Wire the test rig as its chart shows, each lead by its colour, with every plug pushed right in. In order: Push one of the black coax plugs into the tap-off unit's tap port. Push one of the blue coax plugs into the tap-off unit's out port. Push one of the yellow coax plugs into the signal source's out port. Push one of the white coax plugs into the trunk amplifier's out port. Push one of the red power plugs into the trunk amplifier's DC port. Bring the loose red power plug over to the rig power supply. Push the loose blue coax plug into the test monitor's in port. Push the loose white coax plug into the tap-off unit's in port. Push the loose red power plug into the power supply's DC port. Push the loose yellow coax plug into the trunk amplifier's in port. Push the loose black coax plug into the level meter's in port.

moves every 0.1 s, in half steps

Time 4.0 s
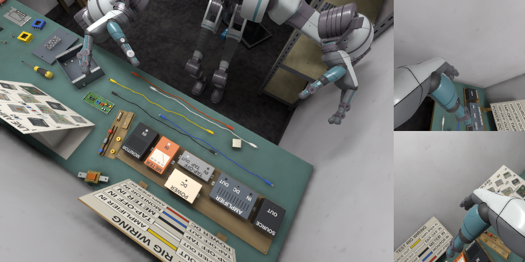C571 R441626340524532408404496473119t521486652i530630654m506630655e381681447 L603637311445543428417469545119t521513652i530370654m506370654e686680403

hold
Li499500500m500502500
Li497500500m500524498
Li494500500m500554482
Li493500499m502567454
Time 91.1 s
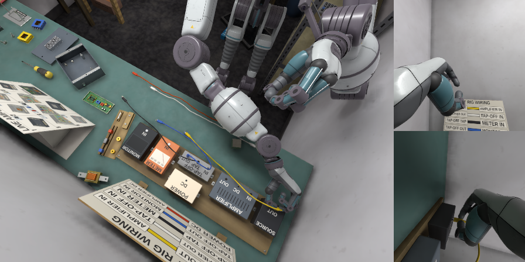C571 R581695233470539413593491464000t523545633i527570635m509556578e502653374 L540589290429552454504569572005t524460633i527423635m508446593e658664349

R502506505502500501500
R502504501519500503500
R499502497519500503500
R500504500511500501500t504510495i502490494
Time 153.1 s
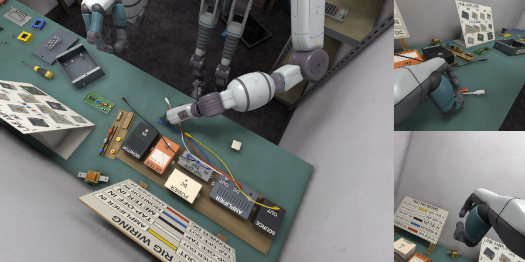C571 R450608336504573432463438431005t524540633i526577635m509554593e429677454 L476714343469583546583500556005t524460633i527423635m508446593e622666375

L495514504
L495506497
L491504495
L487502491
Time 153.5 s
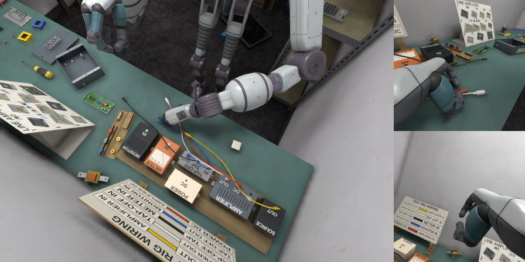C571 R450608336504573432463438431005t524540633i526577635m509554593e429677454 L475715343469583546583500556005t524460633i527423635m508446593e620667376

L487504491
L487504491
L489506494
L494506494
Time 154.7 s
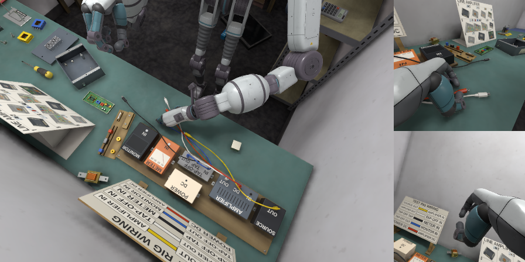C571 R450608336504573432463438431005t524540633i526577635m509554593e429677454 L472716341469583546583500556006t525462633i527425635m508446593e616667375

Li500505500
Lt499499500i500505500
Lt499499500i501505500
Li501505500
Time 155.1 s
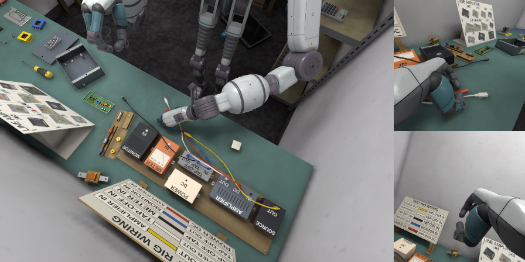C571 R450608336504573432463438431005t524540633i526577635m509554593e429677454 L472716341469583546582500557004t525463633i527431636m508446593e616667375

Li501505500
Li500505499
Li500505499
Lt499497499i500501499
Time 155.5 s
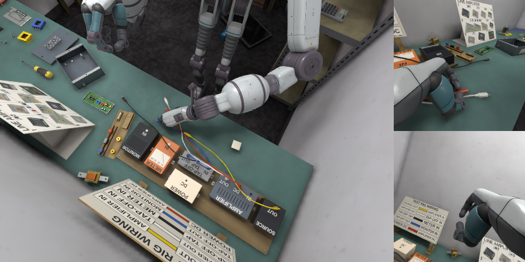C571 R450608336504573432463438431005t524540633i526577635m509554593e429677454 L472716341469583546582500557001t525463633i528436635m508446593e616667375

Lt500493498i501503498m500500498
Lt500492498i501504498m500500496
Lt500492498i501505498
Lt500491497i501505497m500500496
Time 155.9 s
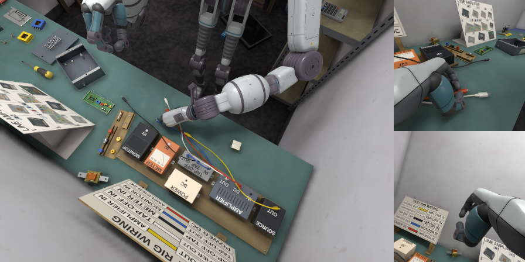C571 R450608336504573432464438431005t524540633i526577635m509554593e429677454 L472716341469583546583500556001t525462634i528436636m508446589e616667375

Lt500490497i501506496m500500496
Li501507496m500500496
Lt500489497m500500496
L497504501t500489496i501508495m500500497
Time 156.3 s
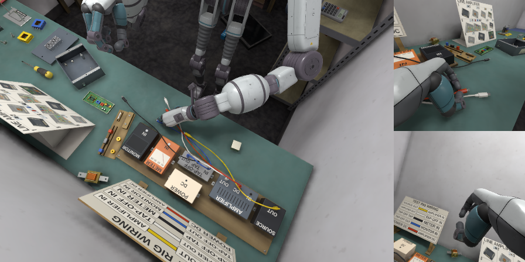C571 R450608336504573432464438431005t524540633i526577635m509554593e429677454 L472716341469583546583500556001t525462634i528435636m509446584e616667375

L497498501499502502500t500488496m500499497
L497488501496502500500t500487495i502509494
L501470498491506500500i502510494
L504452493485508499500i502510494m500500499
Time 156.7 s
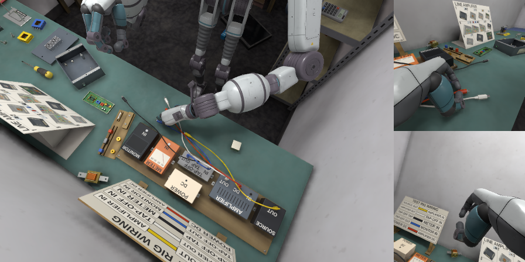C571 R450608336504573432463438431005t524540633i526577635m509554593e429677454 L472712340470585543584502554001t524461634i528435636m509445582e617666374

L510438485479512498500t501491496i502507496m500500498
L512428482475516496500m500499497
L516422474471520496500
L520422467468520497500
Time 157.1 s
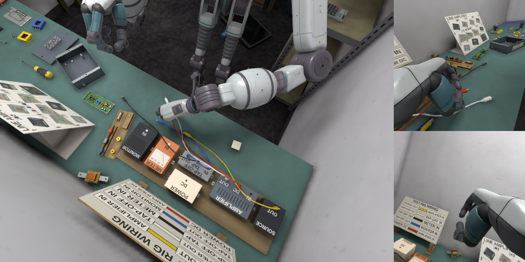C571 R450608336504573432463438431005t524540633i526577635m509554593e429677454 L475698335477593529590509543001t524460634i529435636m509444579e619660368

L521422466466520496500t501492497i500507496
L521422466466520496500
L521426464466522496500
L522438462466522496500
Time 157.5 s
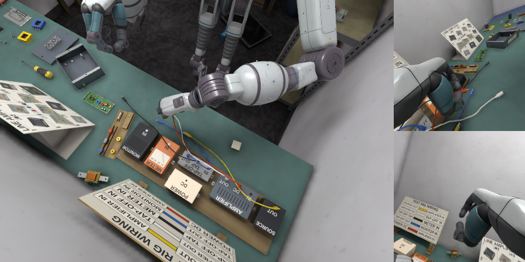C571 R450608336504573432463438431005t524540633i526577635m509554593e429677454 L480683327482598508595515526001t523461634i528435636m509444579e622650361

L526452459466520496500
L529466454467520494500
L532476449467520494500e524462485
L532484449466520496500t502490496i502508495e524464488
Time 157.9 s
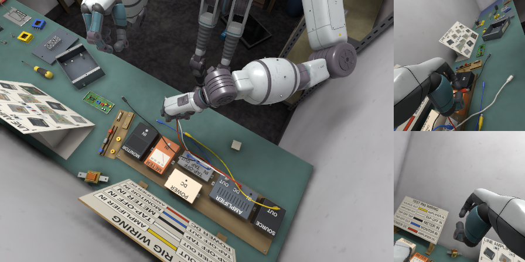C571 R450608336504573432463438431005t524540633i526577635m509554593e429677454 L486676316485598487598516509001t524461634i528435636m509444579e626643358

L533490447466520496500t502489495i502509494
L533494450466522496500t502490496i502508495
L533490447466520496500t501492496
L534490445466520496500i501507496
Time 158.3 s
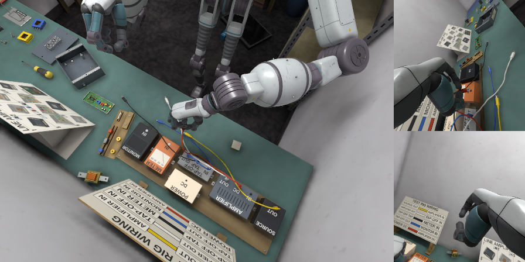C571 R450608336504573432463438431005t524540633i526577635m509554593e429677454 L493674305485593466599513491000t525460634i529435636m509444579e631637357

L533492447466520496500
L534492448466520496500
L533494447466520496500
L530498443466520496500
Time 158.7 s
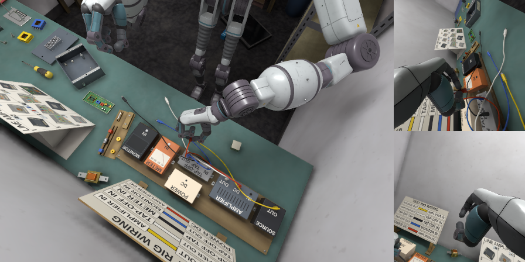C571 R450608336504573432463438431005t524540633i526577635m509554593e429677454 L499672293481583447596505474001t524460634i529435636m509444579e637633357

L520502441470518497500
L510508439472516497500
L501516435477512497500
L491522432479512498500
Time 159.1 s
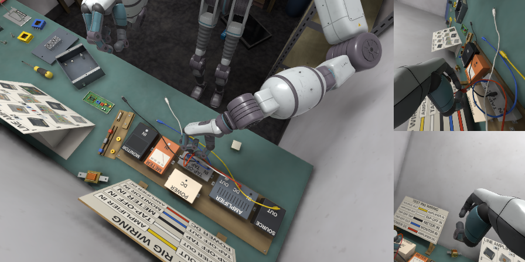C571 R450608336504573432463438431005t524540633i526577635m509554593e429677454 L501674280477573435593498464001t524460634i529435636m509444579e637632356

L485526431480510499500
L485524431481510497500t501491496i500508495
L487522439483508498500t501490496i500509495
L488518446485508499500t501488495i501510494
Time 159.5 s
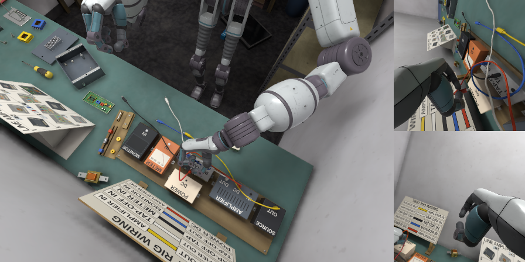C571 R450608336504573432463438431005t524540633i526577635m509554593e429677454 L498679266473565429590491458001t524461635i528435636m509444579e629633354

L491516461489506499500t502487494i502511494
L495508475492504498500t502488494i502510494e486498492
L499504488t502491496i501507496e496494495
hold
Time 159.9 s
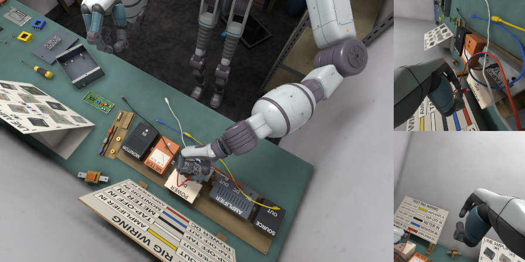C571 R450608336504573432463438431005t524540633i526577635m509554593e429677454 L497680261471562427589488456001t524461635i528435636m509444579e626634352

hold
hold
hold
L496512500505500496500
L493524501512500490500
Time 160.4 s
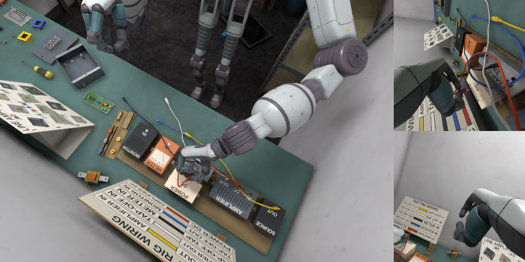C571 R450608336504573432463438431005t524540633i526577635m509554593e429677454 L497681261472563427589488456001t524461635i528435636m509444579e625634352

L487536500516498486500
L485540499515498485500
L486534497510498490500
L491520495
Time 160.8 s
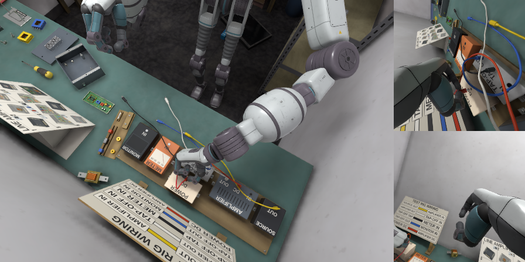C571 R450608336504573432463438431005t524540633i526577635m509554593e429677454 L494689262478571433588485455001t524461635i528435636m509444579e618634350

L497506496503500499500
hold
L500500500
hold
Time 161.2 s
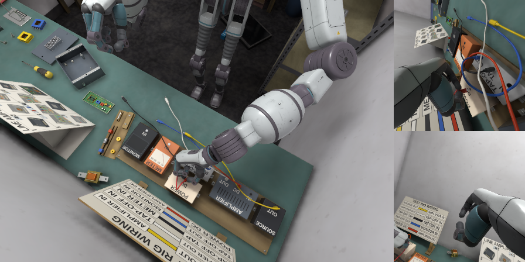C571 R450608336504573432464438431005t524540633i526577635m509554593e429677454 L494689261479572434588485455001t524461635i528435636m509444579e616634349

hold
hold
L498504499
L496510498
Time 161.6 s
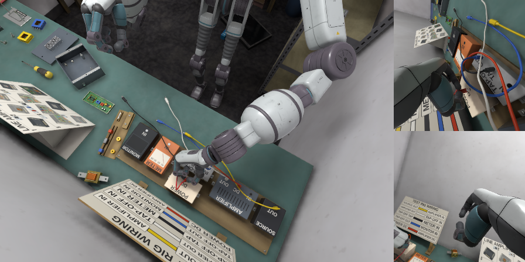C571 R450608336504573432463438431005t524540633i526577635m509554593e429677454 L493690261479572434588485455001t524461635i528435636m509444579e616634349

L493512496
L492510494
L490506493
L492506494497500501500
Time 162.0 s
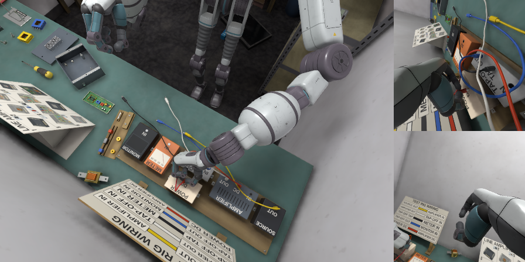C571 R450608336504573432463438431005t524540633i526577635m509554593e429677454 L492692260479572434588485455001t524461635i528435636m509444579e614635349

L493504496495500504500
L497506496494500508500
L500504500491500513500
L504504502487500520500
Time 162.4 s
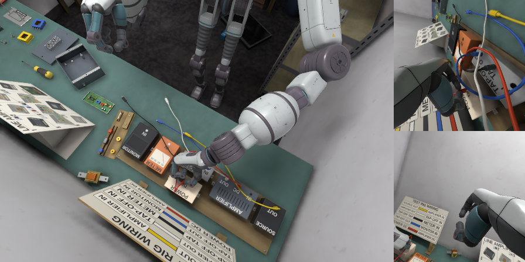C571 R450608336504573432463438431005t524540633i526577635m509554593e429677454 L491693259474567431589488455001t524461635i528435636m509444579e614637351

L505504503484500526500t502490495
L509506505482500529500t503489495i502509495
L511506506482500529500t503487494i502510494
L512508507482500529500t503486493i503511493
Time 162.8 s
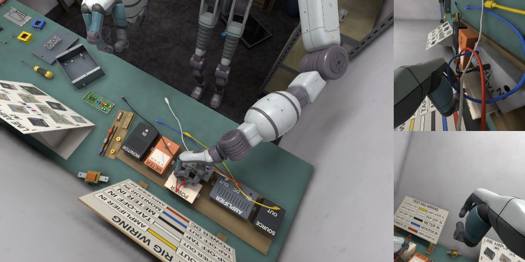C571 R450608336504573432463438431005t524540633i526577635m509554593e429677454 L492693260462553424590501456001t524461635i528435636m509444579e621645357

L511504506484500526500t502485493i503513492
L508506506486498522500t502484493i501514491
L507506504487498516500i497513491
L506504506490500510500i502515490e498534529
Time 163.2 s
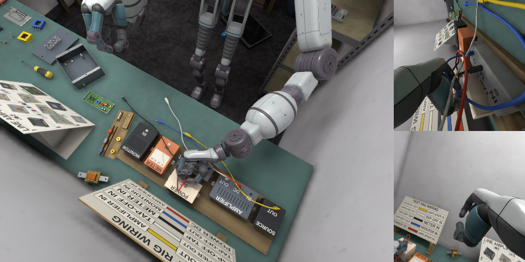C571 R450608336504573432463438431005t524540633i526577635m509554593e429677454 L493693261456540419589509456000t523460635i528435637m509444579e622656366

L503502504502500496500e510480490
L502502501511500483500e515436454
L501500498511500483500
hold
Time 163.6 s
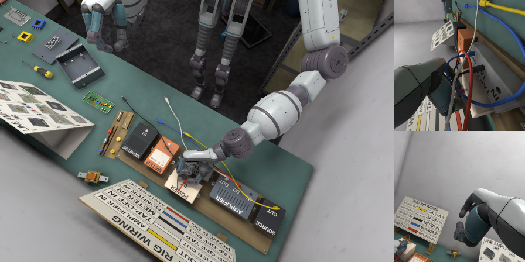C571 R450608336504573432463438431005t524540633i526577635m509554593e429677454 L494693261460547422590504456000t522460635i529435637m509444579e624649361

Lt503485493i502513492
Lt503484492i502514491
hold
Lt504483491
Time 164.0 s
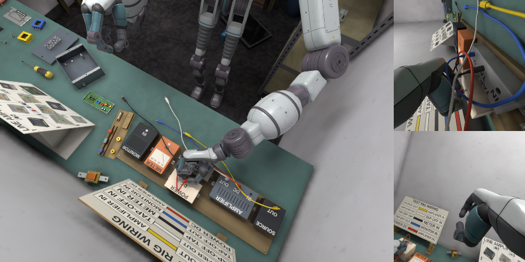C571 R450608336504573432463438431005t524540633i526577635m509554593e429677454 L494693261460548422590504456000t522460635i528435636m509444579e624648361

hold
L499500497
L498498495
L497498494t504485493i503513492
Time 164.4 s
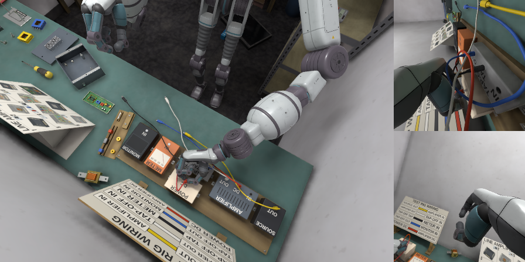C571 R450608336504573432463438431005t524540633i526577635m509554593e429677454 L494693260460548422590504456000t522460635i528435636m509444579e624648361

L492498498t503489494i502510494m500500499
L494502503t503490495i502508495
L499504506
L507504504
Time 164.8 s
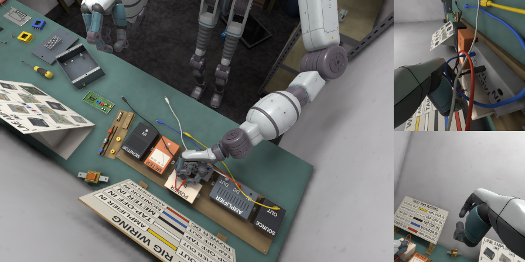C571 R450608336504573432463438431005t524540633i526577635m509554593e429677454 L493693261460548422590504456000t523460635i529435636m509444578e624648361

L512504502
Lt502489495i501509495m500500501
L503504499t502487494i501510494
Lt502486493i501511493
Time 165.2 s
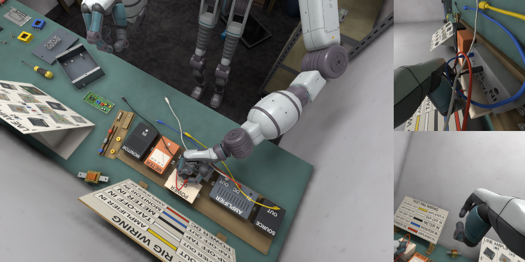C571 R450608336504573432463438431005t524540633i526577635m509554593e429677454 L494694261460548422590504456001t522461635i528435636m509444579e624649361

L496500498t503485492i502513492
Lt503486493i501511493
Lt503485493i499512493
Lt503489495i499509495m500500499
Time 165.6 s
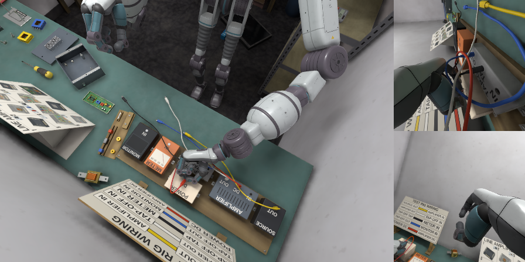C571 R450608336504573432463438431005t524540633i526577635m509554593e429677454 L494694261460548422590504456000t523454632i530440633m509444579e624649361

Lt502492497i499505497
L500500500t502491496i500507496
Lt502490496i501508495
Lt502489495i501509494m500500501
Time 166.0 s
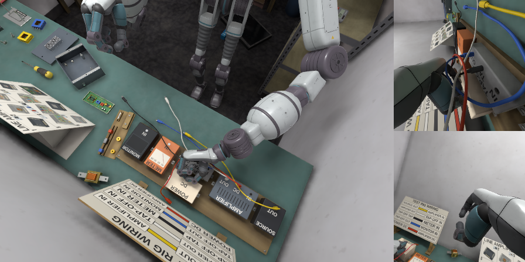C571 R450608336504573432463438431005t524540633i526577635m509554593e429677454 L494694261460548422590504456000t523454633i530440634m509444578e624649361

Lt503489495i500509494
Lt503489494
hold
Li502510493
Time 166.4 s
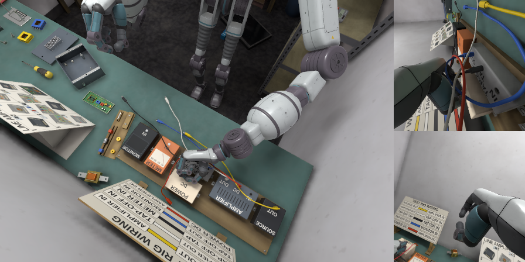C571 R450608336504573432463438431005t524540633i526577635m509554593e429677454 L494694261460548422590504456000t523453633i529440634m509444579e624649361

hold
hold
hold
hold
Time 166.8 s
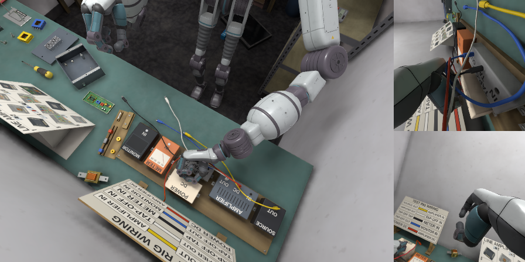C571 R450608336504573432463438431005t524540633i526577635m509554593e429677454 L494694261460548422590504456000t523454632i529440634m509444579e624649361

hold
hold
hold
hold
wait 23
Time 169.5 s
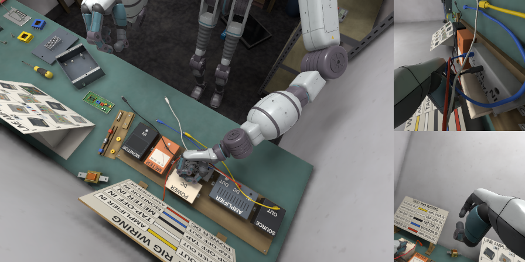C571 R450608336504573432463438431005t524540633i526577635m509554593e429677454 L494694261460548422590504456000t523454632i529440634m509444579e624649361

hold
hold
hold
hold
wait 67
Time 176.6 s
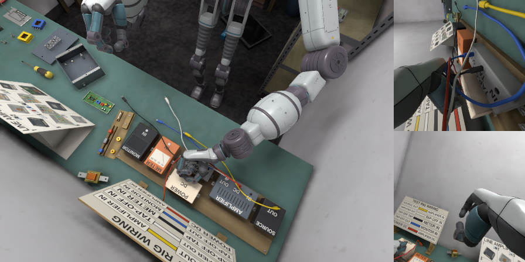C571 R450608336504573432463438431005t524540633i526577635m509554593e429677454 L494694261460548422590504456000t523454632i529440634m509444579e624649361

hold
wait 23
L500494500t503490495i502508494
L500484500t502498499i500497498m500500502
L500472500503500499500t502509501i498487501m500501507
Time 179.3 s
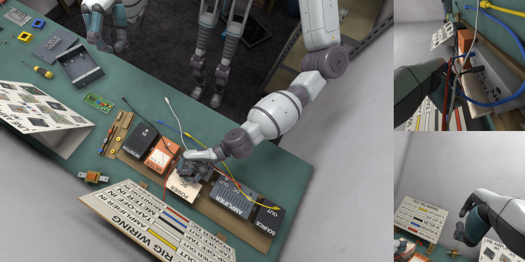C571 R450608336504573432463438431005t524540633i526577635m509554593e429677454 L494692261460548422590504456000t523453632i529439634m509444579e625648361

L499468502508500498500t502513500i498482501m500504510
L499466502515500492500t500514501i497480502m500501510e506452472
L498468504522500489500
L499472502528500485500t500504501m500499504
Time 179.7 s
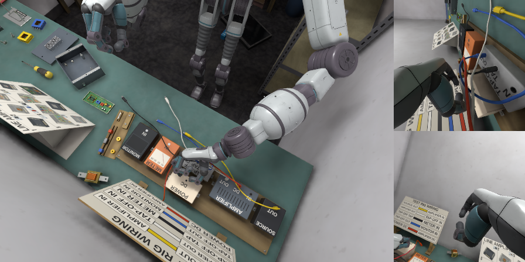C571 R450608336504573432463438431005t524540633i526577635m509554593e429677454 L494686261462556426590504457015t524467633i526418635m509446590e626640356

L500484504534500482500
L498484504537500481500i500499500
L498484504537500481500
L498486504537500481500
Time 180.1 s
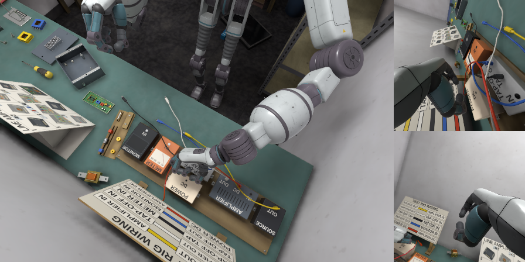C571 R450608336504573432463438431005t524540633i526577635m509554593e429677454 L494684263470576443591503458017t524469634i525415635m509446592e620632350

L498488504535500480500
L496488503535500480500
L496488503537500481500
L497488501536500483500e440464473
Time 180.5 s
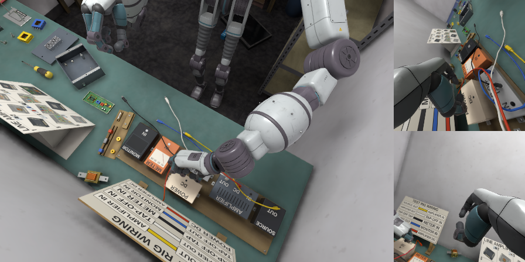C571 R450608336504573432463438431005t524540633i526577635m509554593e429677454 L494682265481591464591502458017t524469634i525415635m509446592e610626344

L497490501534496484500
L497492501528490485500
L496492503522484489500
L496494500513476493500
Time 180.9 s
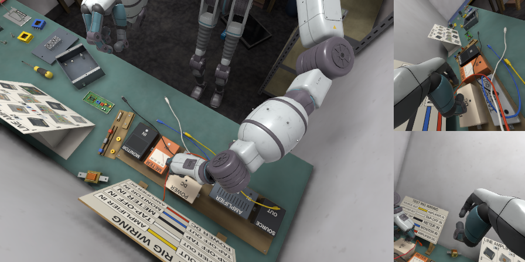C571 R450608336504573432463438431005t524540633i526577635m509554593e429677454 L494680266492598482593501464017t524469634i525415635m509446592e601621340

L496496500506468497500
L496498498503462499500
L496496498502460501500
L496498500500460500500
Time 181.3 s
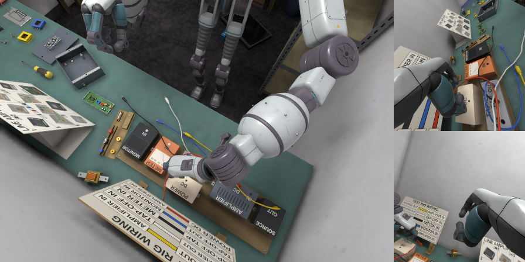C571 R450608336504573432464438431005t524540633i526577635m509554593e429677454 L494680265498599485599501489017t524469634i525415635m509446592e605620341

L496498500500460500500e529488502
L494498499499460502500
L495496497499462502500
L496498498500462500500
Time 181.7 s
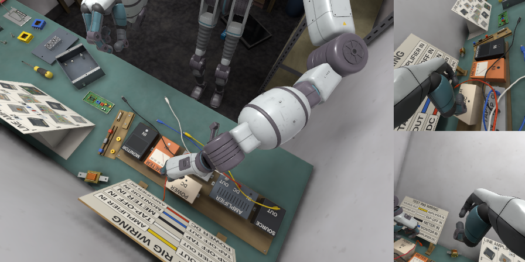C571 R450608336504573432463438431005t524540633i526577635m509554593e429677454 L493679265502599484599501517017t524469634i525415635m509446592e609618341

L496496498500460500500
L494496499499460502500
L494498499499460502500
L494498499500460500500
